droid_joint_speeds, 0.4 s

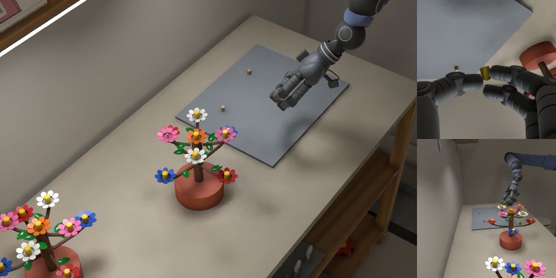R joints 110 65 -114 139 -45 -28 58, 676 -204 132, 61 34 -72, -20 94 28, 3, tips 0 -16 159, 15 13 161, -15 6 159. Torso joints 550. Base. Camera 306 1153 1390, 27 -65 -71, -93 -36 -3

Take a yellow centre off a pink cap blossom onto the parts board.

[-0.48, 0.24, -0.18, 0.08, 1.13, -0.58, -0.95, 1.00, 0.000, 0.000, 0.000, 0.000, 0.000, 0.000, 0.000, 0.000, 0.000, 0.005, 0.000, 0.000, 0.000]
